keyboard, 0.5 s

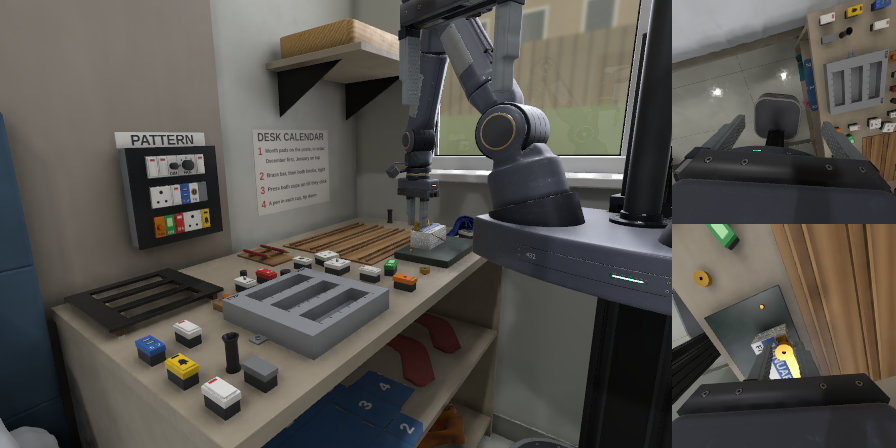R 220 221 1011, 0 100 0, -56 0 83, 33. L 124 -54 419, 0 100 0, -54 0 84, 110. Base. Camera 1093, -1 21 98, 100 3 0

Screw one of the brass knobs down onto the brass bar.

R> q17 x18
